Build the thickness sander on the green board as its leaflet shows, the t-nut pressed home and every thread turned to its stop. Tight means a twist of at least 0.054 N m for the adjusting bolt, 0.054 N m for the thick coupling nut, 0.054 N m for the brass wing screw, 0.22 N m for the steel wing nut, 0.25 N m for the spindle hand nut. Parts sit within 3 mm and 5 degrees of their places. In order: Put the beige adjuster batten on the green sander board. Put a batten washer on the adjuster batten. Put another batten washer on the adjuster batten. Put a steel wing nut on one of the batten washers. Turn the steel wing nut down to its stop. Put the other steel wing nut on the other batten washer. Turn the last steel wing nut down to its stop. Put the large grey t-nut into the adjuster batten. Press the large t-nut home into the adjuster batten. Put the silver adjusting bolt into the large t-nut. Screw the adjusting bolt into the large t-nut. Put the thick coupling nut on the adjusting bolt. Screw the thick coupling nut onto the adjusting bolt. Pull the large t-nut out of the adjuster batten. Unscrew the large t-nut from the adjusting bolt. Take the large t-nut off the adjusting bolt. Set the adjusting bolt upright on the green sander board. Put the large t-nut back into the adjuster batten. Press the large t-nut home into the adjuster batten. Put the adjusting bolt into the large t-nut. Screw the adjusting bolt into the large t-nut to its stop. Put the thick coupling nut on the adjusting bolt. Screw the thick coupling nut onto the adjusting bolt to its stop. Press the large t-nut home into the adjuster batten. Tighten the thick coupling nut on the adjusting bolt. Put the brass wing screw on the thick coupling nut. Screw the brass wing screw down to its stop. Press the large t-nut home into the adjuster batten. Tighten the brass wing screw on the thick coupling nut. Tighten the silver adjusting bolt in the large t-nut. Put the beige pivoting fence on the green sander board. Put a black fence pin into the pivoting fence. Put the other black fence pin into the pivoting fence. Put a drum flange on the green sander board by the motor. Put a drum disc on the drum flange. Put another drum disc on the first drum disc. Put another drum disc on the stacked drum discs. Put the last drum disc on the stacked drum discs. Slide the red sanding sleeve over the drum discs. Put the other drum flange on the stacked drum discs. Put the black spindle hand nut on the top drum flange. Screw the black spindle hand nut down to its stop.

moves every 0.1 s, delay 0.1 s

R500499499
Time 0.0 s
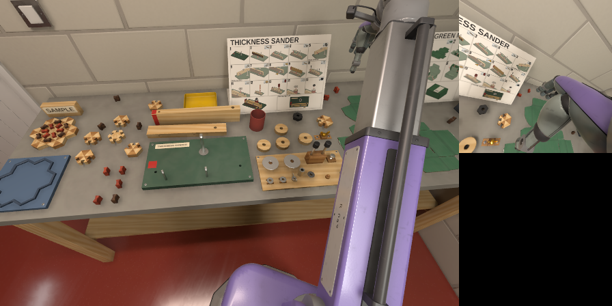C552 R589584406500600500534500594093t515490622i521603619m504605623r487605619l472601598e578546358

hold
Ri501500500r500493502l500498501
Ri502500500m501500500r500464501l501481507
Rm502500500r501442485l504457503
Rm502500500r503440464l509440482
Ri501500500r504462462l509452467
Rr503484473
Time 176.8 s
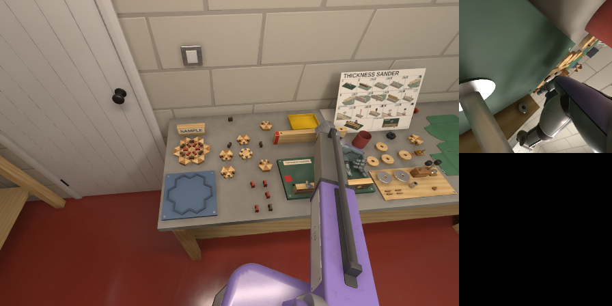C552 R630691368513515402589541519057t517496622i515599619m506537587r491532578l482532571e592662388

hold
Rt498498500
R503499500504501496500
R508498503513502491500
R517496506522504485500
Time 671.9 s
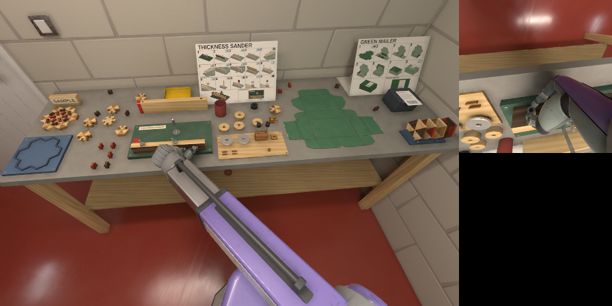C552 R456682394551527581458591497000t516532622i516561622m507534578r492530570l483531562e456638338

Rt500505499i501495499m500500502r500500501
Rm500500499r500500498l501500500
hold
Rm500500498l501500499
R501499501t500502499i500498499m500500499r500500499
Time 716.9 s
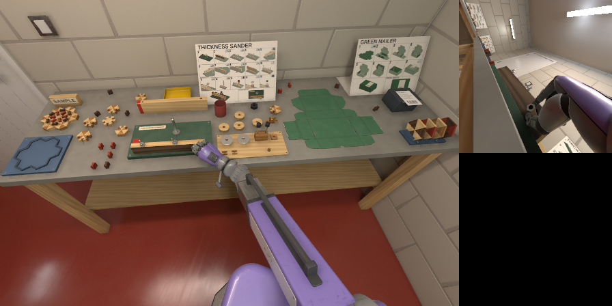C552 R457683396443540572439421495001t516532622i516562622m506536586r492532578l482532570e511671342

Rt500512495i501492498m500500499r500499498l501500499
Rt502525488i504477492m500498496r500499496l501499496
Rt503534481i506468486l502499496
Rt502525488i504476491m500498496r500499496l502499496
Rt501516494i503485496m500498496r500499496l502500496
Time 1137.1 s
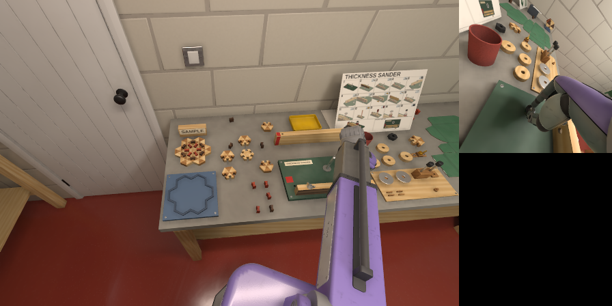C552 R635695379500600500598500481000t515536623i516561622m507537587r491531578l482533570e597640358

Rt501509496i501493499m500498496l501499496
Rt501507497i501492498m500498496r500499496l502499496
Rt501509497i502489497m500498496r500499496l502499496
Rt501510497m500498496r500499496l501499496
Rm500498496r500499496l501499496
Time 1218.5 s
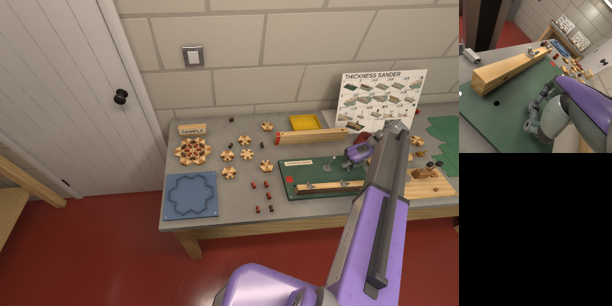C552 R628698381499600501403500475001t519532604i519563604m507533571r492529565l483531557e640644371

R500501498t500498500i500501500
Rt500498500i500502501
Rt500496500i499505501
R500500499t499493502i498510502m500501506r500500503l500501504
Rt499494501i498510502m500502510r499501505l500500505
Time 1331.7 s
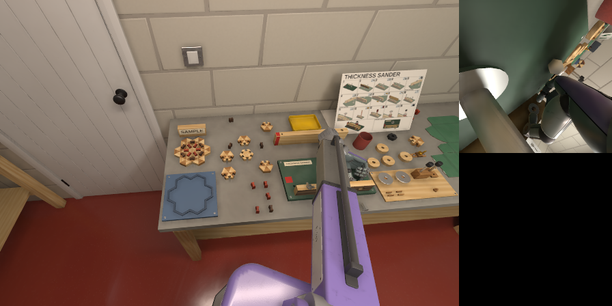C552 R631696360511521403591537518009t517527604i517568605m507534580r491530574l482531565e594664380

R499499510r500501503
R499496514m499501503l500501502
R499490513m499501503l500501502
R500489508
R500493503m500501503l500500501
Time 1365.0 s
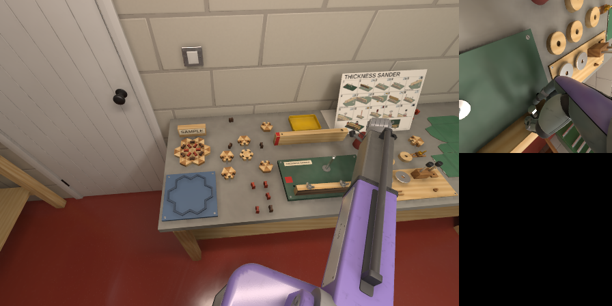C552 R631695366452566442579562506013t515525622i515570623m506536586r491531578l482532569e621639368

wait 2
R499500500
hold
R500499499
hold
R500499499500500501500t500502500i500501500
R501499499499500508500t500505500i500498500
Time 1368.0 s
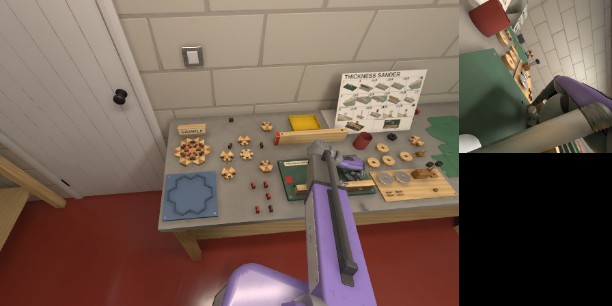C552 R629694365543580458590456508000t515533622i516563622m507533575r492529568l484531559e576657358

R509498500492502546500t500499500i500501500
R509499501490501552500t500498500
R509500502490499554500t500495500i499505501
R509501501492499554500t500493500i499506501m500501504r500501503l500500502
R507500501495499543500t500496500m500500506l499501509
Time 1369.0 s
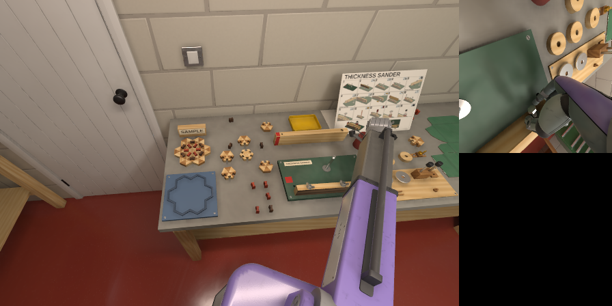C552 R631694366453566442579562507010t515526622i515569623m507534583r492531574l482531566e621639368

Rm500501502l500501502
R500501499500500504500t500503500i500497500m500502503r500500502l500500503
R501502499499500512500t500505500i500496500m500502502l500500503
R501502500499500514500i500496500
R501501500t500504500i501496499
Rt500501500i500498500r500500499
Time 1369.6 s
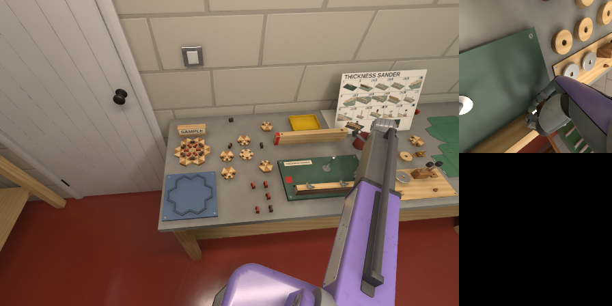C552 R631695366445560441571571506005t515530622i515565623m506536587r491531579l482532570e627640369

Rt501506498i501494499m500499498r500499497l501500499
R499498499501500490500t500502500i500502500m499500500r500500499l500500501
R497496499502500474500t500501500m500500501
R494495498504501461500t500506499i500498500m500500499r500500499l501500500
R492496498506501456500t501511496i501491498m501498496r500499496l502500497
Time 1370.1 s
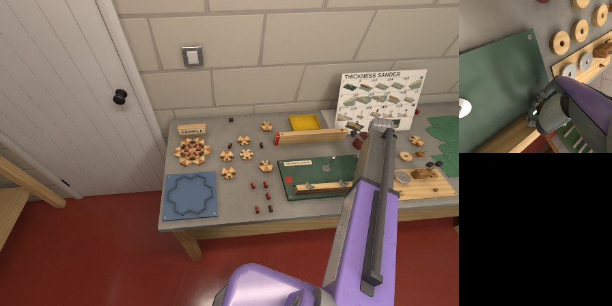C552 R631695366453567442579561506003t515532622i516564622m506536586r491531578l482532570e621639369

R492497498508501455500t501513495i501488497l502499496
R492498498509500454500m500498496r500499496l502499496
R492499498509499454500m500498496r500499496l502499496
R492501498508498454500m500498496r500499496l501499496
R494501499506498464500m500499496r500499496l501499496
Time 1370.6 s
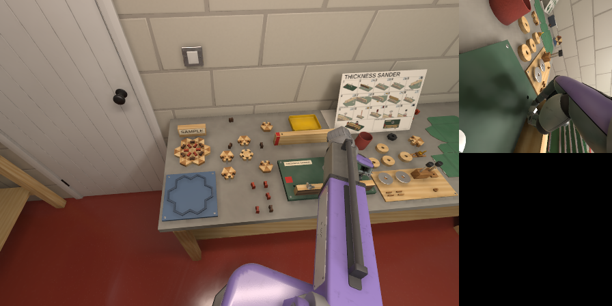C552 R630694365514587452599488508000t515535621i516562622m506534581r491530574l483531565e587647361

R497500499504499480500m500499496r500499496l501500497
Rt502510497m500499496r500499496l501500497
Rm500499496r500499496
R500499500m500499496r500499496l500501498
Rr500500496
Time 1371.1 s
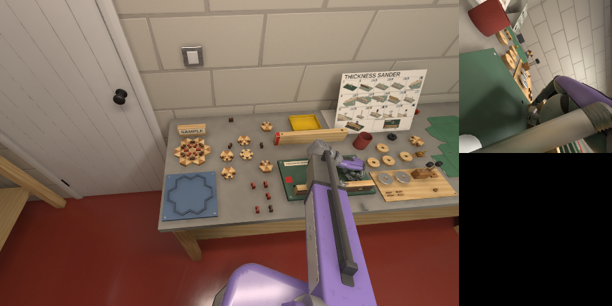C552 R629695365543580458589456507000t515535621i516562622m507532575r492528569l484530559e576657358

Rm500500497r500500496l500501499
Rt501505498i501495499m500500499r500500499
Rt500499500i500499500m500500501r500500502l500499501
R502499499498500512500i500501500m500500502
R505498499494501531500
R508498500492501546500t500499500i500501500
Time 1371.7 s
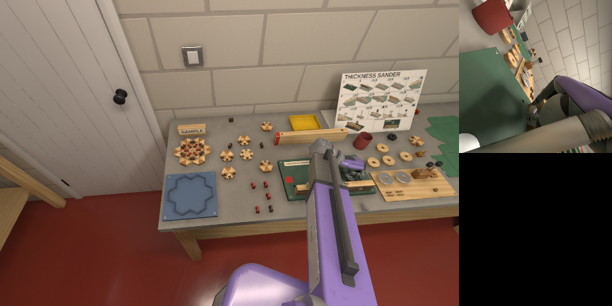C552 R629695365534583456594466508000t515534621i516564622m507532574r492528568l483530558e577656358

R509499501490501552500t500498500
R509500502490500553500t500494500i500505500m500500501l501500501
R509501501492499553500t500489500i500509500m500501503r500501503l500501504
R507500501495499543500m500503506r500502506l500501505
R504499500498500524500t500495500m500503508r500502506l499502509
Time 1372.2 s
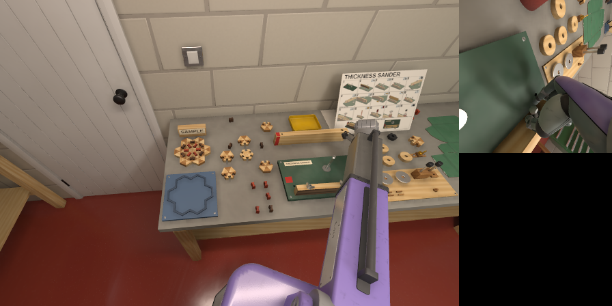C552 R630695366461572443586551507011t515526622i516571622m507532576r492529570l483530560e611639367

Ri499501500r499502505
R500499498i499500501m499502507l499501506
Rm499501503r500501502l500501502
Ri500499500m500501503r500500501l500501502
Rr500500501l500501502
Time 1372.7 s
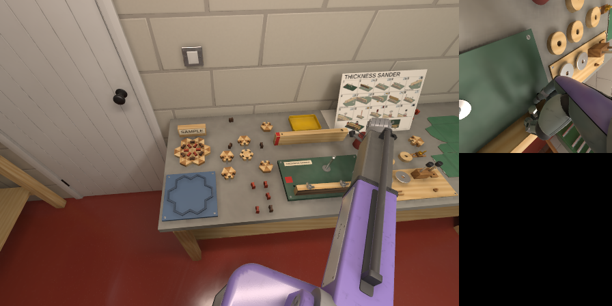C552 R631695366452566442578562506016t515523622i515573623m506535585r491531577l482532568e621639368

R501500499499500504500t500503500i500493499
R501501499499500511500t500506501i500492500
R502501499499500513500t500509500i501490499
Rt500502500i500501500
Rt501506498i501496499m500500498r500499498l501500499
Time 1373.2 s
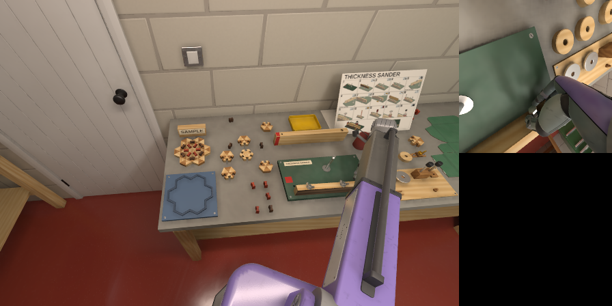C552 R631695366444559441570571505005t515529622i516564622m507536586r491531578l482532570e626640369

Rt500501500i500502500m500501500r500500499l500500501
Rt500503500
Rt500502501
R499498499501500491500i500498500
R497497499502500475500t500501500i500503501
R494496499504500461500t500507498i500498500m500499498r500499497l501500498
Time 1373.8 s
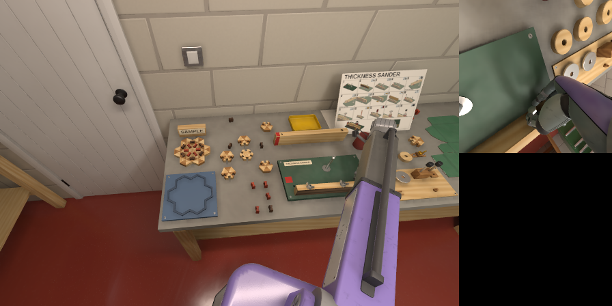C552 R631695366449563442575566506003t515532622i516565622m507537586r491532578l481532570e626640369

R492496498506500455500t501512495i501493498m500498496r500499496l502499496
R492497498508500455500t501512496i501490498m500498496r500499496
R493499498510500455500t502512496i501491498m500498496r500499496l502500496
R493499498510499455500m500498496r500499496l502500496
R492501498508499454500m500499496r500499496l501499496
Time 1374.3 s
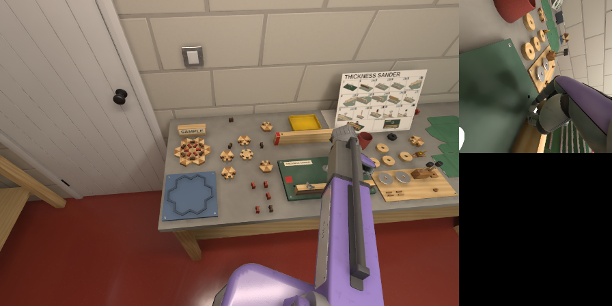C552 R630695365507587452600496508000t514535621i516563622m507534581r491530574l483531565e593643362

R494501499506499463500m500499496r500499496l501499496
R497501500503499480500m500499496r500499496l500499496
Ri501490498m500499496r500499496
Rt501510496i501492498m500499496r500499496l500500498
Rt502512496i502491498m500499496r500500496l500501498
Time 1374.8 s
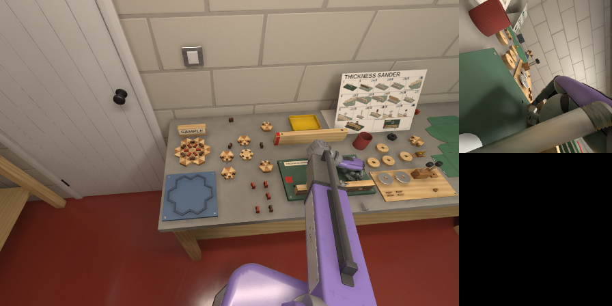C552 R629695365543580457589456507000t515536621i516563622m507533575r492528568l483530558e576658358

Rt501507498i501495499r500500497
Rt500502499i500498500m500500501r500500501l500500501
R501499499499500504500t500499500i499500500m500501503
R504498499496501521500i500501500r500500502
R507498500493502539500t500499500
R509498501491501550500t500499500i500501500
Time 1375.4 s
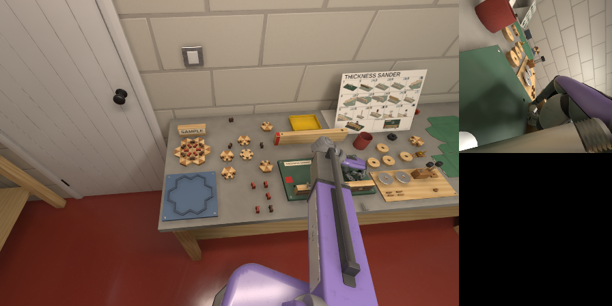C552 R630695365528584454596473508000t514534621i515565623m507533575r492528568l483530558e579654359

R509499502490500553500t500497500i500503500
R509500501491499554500t501492500i500506500m500501503r500501503l500500504
R508501501493499551500t501489500i500507500m500502504r500502505l500500506
R506500500497500534500t501493500m500502505r500502506l500500504
R503499500499500515500i499502500r500502504l499502508
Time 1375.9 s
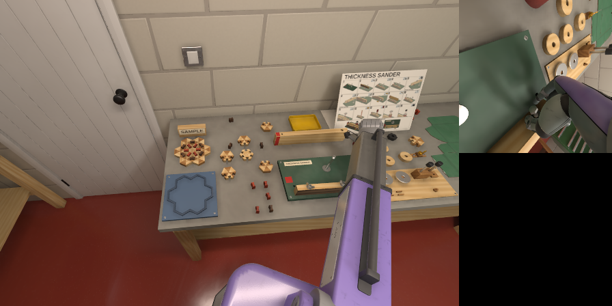C552 R630695366457569442582557507013t515525622i516572623m507534579r492530572l483530563e615639367

Ri500499500m499501503r500501504
Ri500499500m499501503l500502506
Ri500499500l500501502
Rm500501503l500500502
Rl500500501
Rr499500500
Rm500500502
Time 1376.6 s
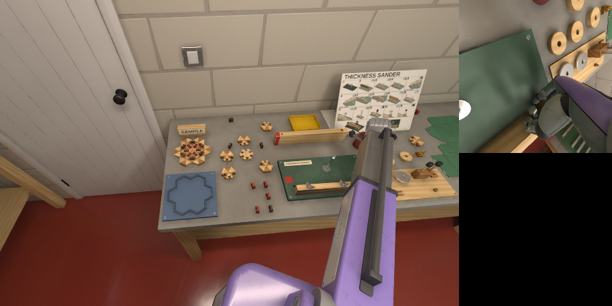C552 R631695366453566442579562506015t515524621i515572623m506536586r491531578l482532570e621639369

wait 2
R501500498499500508500t500502500i500498500
R502501498499500514500t500506501i500494500
R503501499499500512500t500509500i501491499
Rt500502500i500498500
Rt500506498i500494499m500499498r500499498l501500498
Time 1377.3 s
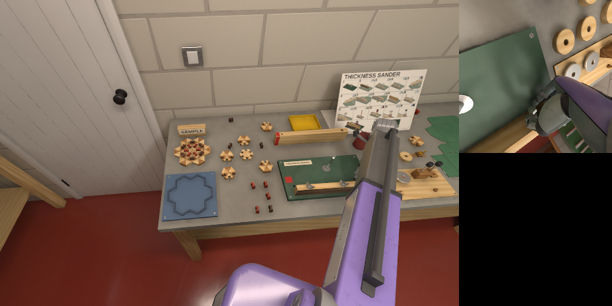C552 R631695365444559441569572506005t515530622i516565622m506536586r491531578l481532570e627640369

Rt500501500i500501500m500500501r501500500l501500500
Rt499503501i500498500m500500501
R499499499501500496500r500500501
R497498499502500482500t500502500i500499500
R495496498503500467500t500500499i500498500
R493495498505501458500t501506498i500497500m500500499r500500499
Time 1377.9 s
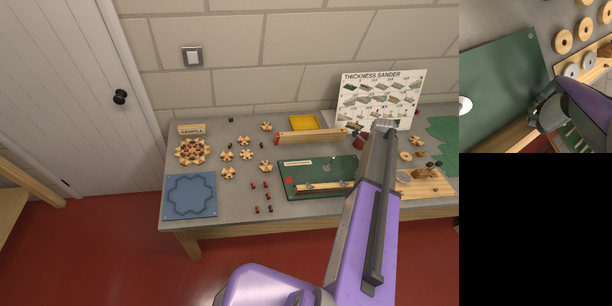C552 R631695365450564442576565506003t515532622i516563622m506536587r491531578l482532570e623640369

R492496498507501455500t501511496i501492498m500499496r500499496l501500497
R492498498509500455500t502514495i502488497m500498496l502499496
R492499498510499455500i502488497m500498496r500499496
R492500498509499454500t502512496m500498496r500499496l502499496
R492501499507499457500m500498496r500499496l501499496
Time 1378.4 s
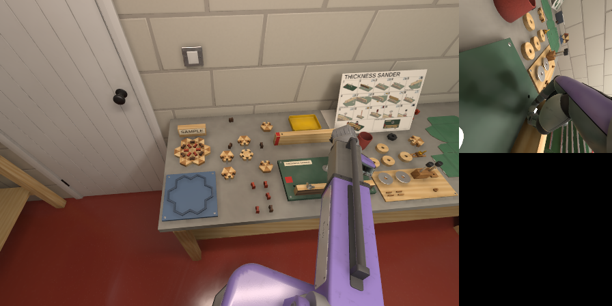C552 R630695365507587451600496508000t515535621i516562622m506534583r492530575l483531566e590645361

R495501500505498471500t501511496m500499496r500499496l501499496
R498500500m501499496r500499496l501500496
Ri502487497m501499496r500499496
Rm500499496r500499496l500500498
Rm500499496r500499496l500500498
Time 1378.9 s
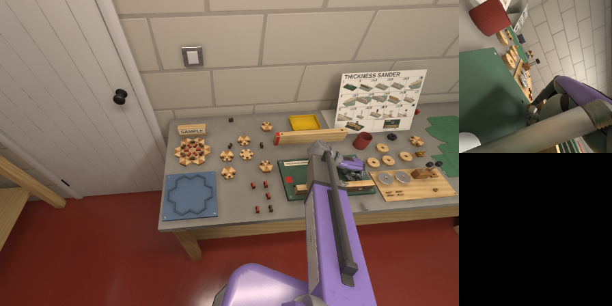C552 R629695365543580458590456508000t515535621i516563622m507532576r492528569l484530560e576657358

Rt501505499i501494499m500500499r500500499l500500499
Rt500501500i500501500m500501502r500501502l500500501
R501499500498501511500t500499500
R505499500495502531500i500501500m500500502
R508498500492502546500t500499500
R509498501490500552500t500498500i500501500
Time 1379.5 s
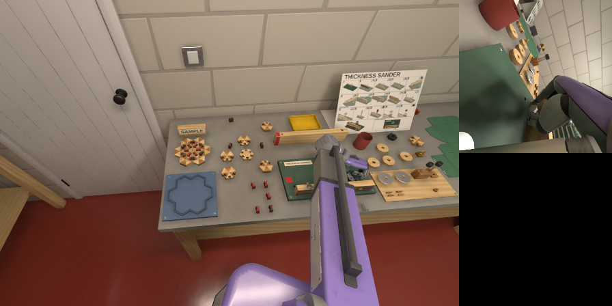C552 R630695365520586453598482507000t515534621i516565623m507533576r492529570l483530559e582652359

R509499501490499553500t500495500i499505500m500500501l500500501
R509501501492499554500t500493500i499506500m500502505r500501504l500501506
R507500501495499543500i499504500m500501503r499502505l500500504
R504500500498500524500i500501500m500501503r499502505l499502507
R501499499m499501503l499501505
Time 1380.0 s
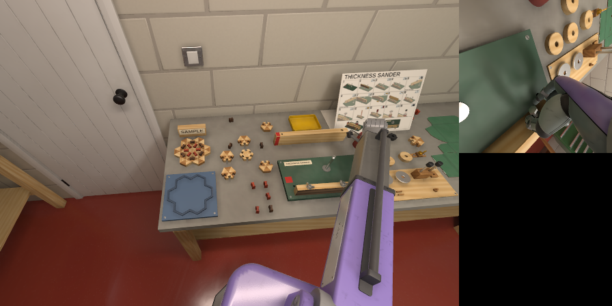C552 R630695366454568442580560507010t514527621i515570623m507534580r491530574l483530564e618639368

Rr500501502l499501505
Rm500501503r500500502
Rm500501503l500501502
Rm500501503l500501502
R501500499499500504500t501502501i500497500m500502503
R501500499499500511500t501504501i500495500
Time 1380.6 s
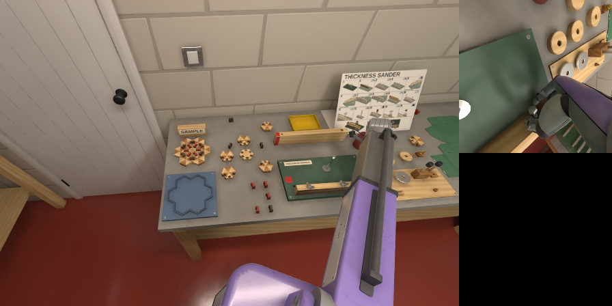C552 R631695365452566442578562506011t514526622i515570623m506535585r491531578l482532570e621639368

R502500499499500513500m500501501
R501500499t500505500i500495500
Rt500503499i500498500r500500499
Rt500508498i501493499m500499498r500500497l501500499
R499498499501500491500t500502500i500498500m499500500r500500499l500500501
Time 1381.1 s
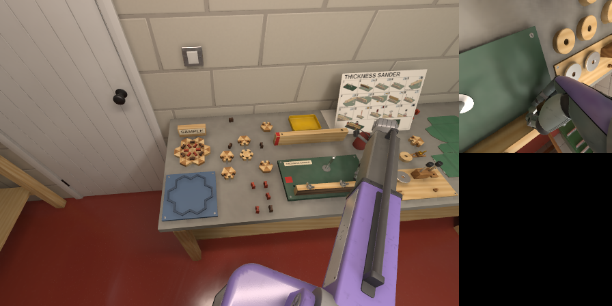C552 R631695365444559441570572505003t515532622i516563622m506536587r491531578l482532570e628640369

R496497499502500474500t500504499i501495499l501500500
R494496498504500461500t501509497i501491498m500499497r500499496l501500498
R492496498506501456500t502514495i502488497m501498496l502499496
R492497498508501455500m501498496
R492498498509500454500i502487497m500498496r500499496l502499496
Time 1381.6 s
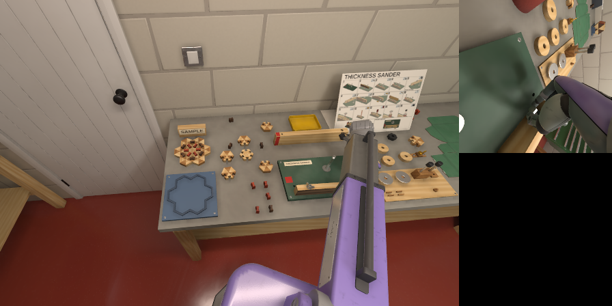C552 R630695365481582446596527507000t515534621i516562622m506535583r491531575l483531566e607639366

R492499498509499454500t502511496m500498496r500499496l501499496
R492501498508498454500t501510497i501489497m500499496r500499496l501499496
R493501499506498464500t501507498i501492498m500499496r500499496l501500497
R496501499504498481500t501505499i501494499m500499496r500499496
Rt501503499i501495499m500500497r500500496l500501499
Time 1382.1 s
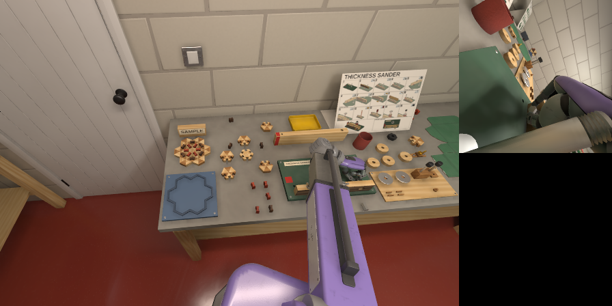C552 R629695365541581457591458508000t515534622i516562622m506533577r492529570l484530561e578656358

R499500500500500499500t500503499i500497499m500501499r500500498l500501502
Rt500502499m500501502r500501500l500501504
Ri500497499m500501504r500501502l500501505
Rl500500502
Rt500501500i500499500m500500499r500499499l500500499
R500499499500500504500t500499500i500501500m500499497r500499498l500500498
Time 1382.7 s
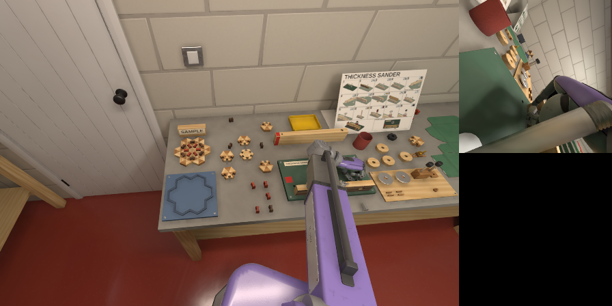C552 R629695365543580457590456508000t515534622i516563622m506534579r492530571l483531563e576658358

R503498499497501521500r500499498
R507498499493502539500t500498500
R510498501490501550500i500499500
R509499502490500553500t500497500i499502500
R508500502491499553500t500494500i499505500m500501503r500501502l500500502
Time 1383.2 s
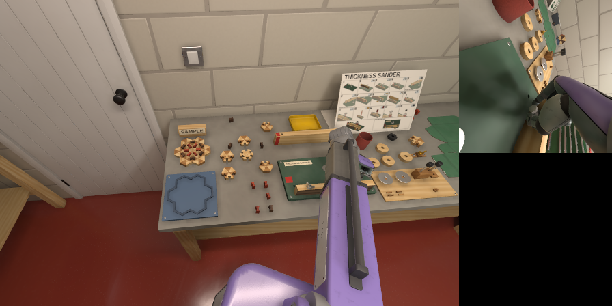C552 R630695365497586448599509508002t515532622i515565623m507533576r492529570l483531561e591645362

R508501501493499550500r500501503l500501504
R506500500497499533500i500502500m500501503r500500504l500501507
R503499499499500515500m500501503r500500504l500501506
Rm500501503r500501503
Rm500501503r499501502l500501504
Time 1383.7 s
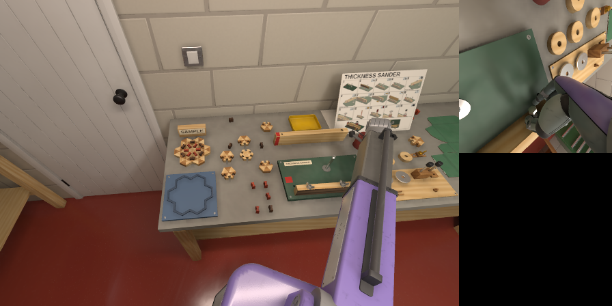C552 R631695365453566442578562507010t515527622i515568623m507534580r492530575l482532567e621639368

Rm500501503r499501502l500501502
Rm500501503l500500502
R500500499500500501500t500501500m500501504
R501500499499500507500t500504500i500497500
R502501499499500513500
R502500499499501511500t500504501i500497500
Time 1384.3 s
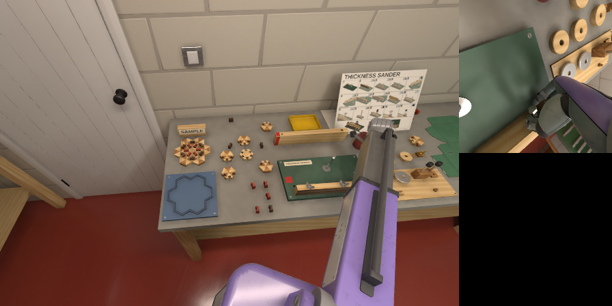C552 R631695365449563441574566506008t515529622i515567623m507536586r491531578l482532570e623639369

Rt500504500i501496499
R500499499t500501500i500498500
R499499499501500497500t501504498i501495499m500500499r500500499
R497498499502499483500t501508497i501491498m500499496r500499496l501500497
R495496499503500467500t501512496i502487497m500498496l502499496
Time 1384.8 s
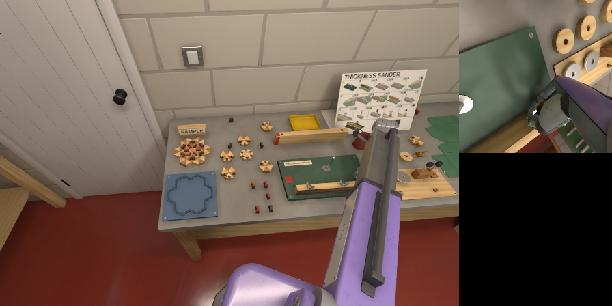C552 R631695365446561442572569505001t515533621i516562622m507536586r491531578l482532570e627640369

R493496498505500457500m500498496r500499496
R493497498507501455500m500498496r500499496l502500496
R492498498509500455500m500499496r500499496l501500496
R492499498510500454500m500499496r500499496l501499496
R492500498509499454500t502510497m500499496r500499496l501499496
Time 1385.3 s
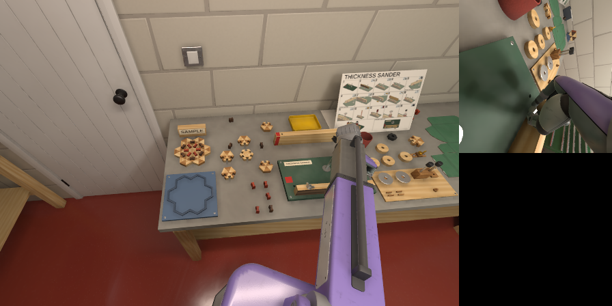C552 R630695365500587450600504508000t515534621i516562622m507533579r491529572l483531563e596642363

R492501498507498457500t502509497m500499496r500499496l501500496
R495501499505498472500m500499496r500499496
R498500500502499488500m500499496r500500496
R499500500i502487497m500500496r500500496l500500499
hold
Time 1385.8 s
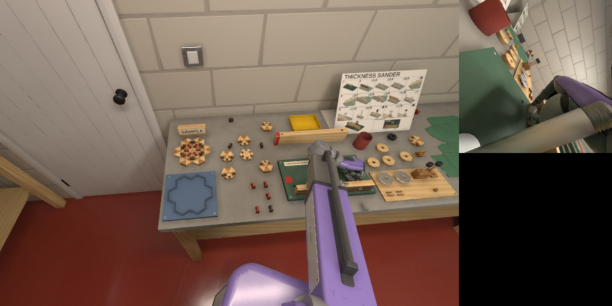C552 R629695365542580458590456507000t515535621i516562622m507532573r492528567l484531558e576657358

hold
Rt501504499i501494499r500500499
R500499499500500504500t500501500i500501500m500500501r500500501
R503499499497501521500t500499500
R507498500493501539500
R509498501491501550500t500498500i500499500
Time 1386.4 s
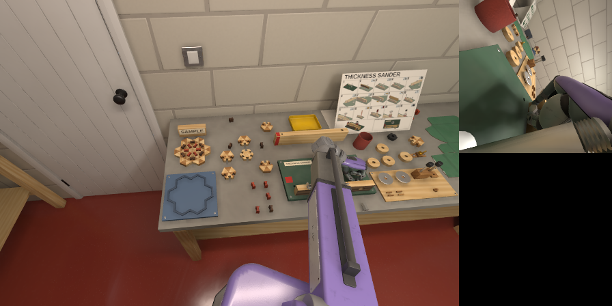C552 R630695365528585455596473508000t515534621i516564623m507532572r492528567l483531557e579654358

R509499501490500553500t500498500i499500500
R508500501491499553500t500495500i499505501m500500501l500500501
R508501501493499550500t500493500i499506500m500501503r500501505l500500506
R506500501496500533500i499504500m500500507r500501506l499500505
R503499500499500515500t500497501i500501500m500502510l499501509
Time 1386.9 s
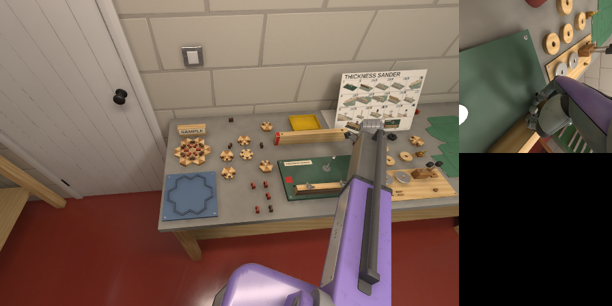C552 R631695365457569442582557507008t515528621i515569623m507533574r492529570l483530560e615639367

R499498499500500503500m500502506r500501503
R499499498m499503505r500501503l500501504
Rm499501503r500501503l500501502
Rm500501503l500501502
R501499499500500501500t500502500i500499500m500501503r500501502l500501504
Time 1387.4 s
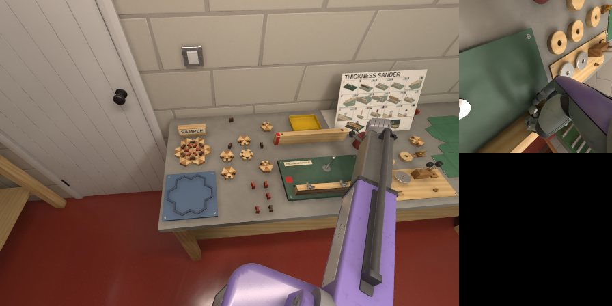C552 R631695365453566442579562506011t515526622i515569623m506535584r492530576l482532567e621639368

R501500499499500508500t500505500i500495500
R502501499499500514500t500505500
R502501499499500511500t500505500i500495500
Rt500501500i500499500
Rt501506498i501494499m500499499r500500498l500500499
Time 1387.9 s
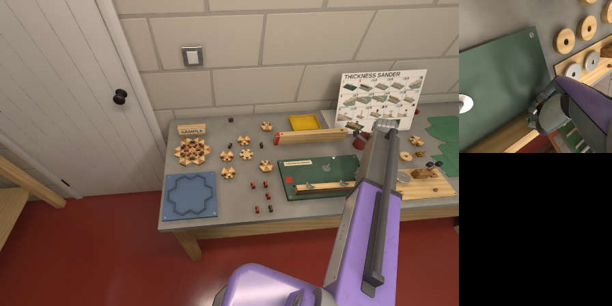C552 R631695365444559441569572506003t515531622i515564622m506536586r492531578l482532570e627640369

R500498499501500497500t500501500i500499500m500500501r499500500l500500501
R498497499502500482500t500501500i500498500l500500501
R495496499503500467500t501506498i501493498m500500499r500500498l501500499
R492496498505501458500t501512496i502488497m500498496r500499496l502499496
R492497498507501455500t502513496i502487497
